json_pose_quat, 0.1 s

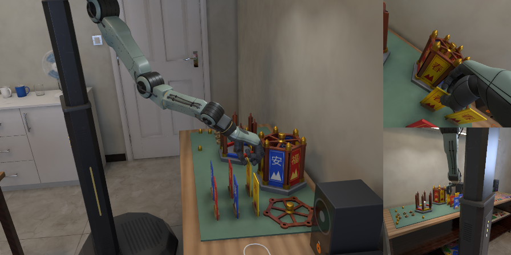R 458 -583 157, 7 -3 -100, 92 -39 7, 15, tips 19 38 148, 31 72 150, 8 73 150, -13 48 80. Base. Camera -174 -1520 774, 36 85 -38, 91 -41 -7
{"arm": {"position": [0.458, -0.583, 0.157], "rotation": [0.031, 0.835, 0.549, 0.020], "gripper": 0.015, "thumb": [0.019, 0.038, 0.148], "index": [0.031, 0.072, 0.150], "middle": [0.008, 0.073, 0.150], "ring": [-0.013, 0.048, 0.080]}, "base": [0.000, 0.000, 0.000]}

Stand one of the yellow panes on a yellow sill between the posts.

{"arm": {"position": [0.458, -0.583, 0.152], "rotation": [0.032, 0.835, 0.550, 0.020], "gripper": 0.008, "thumb": [0.019, 0.042, 0.148], "index": [0.031, 0.068, 0.150], "middle": [0.008, 0.068, 0.150], "ring": [-0.013, 0.049, 0.079]}}
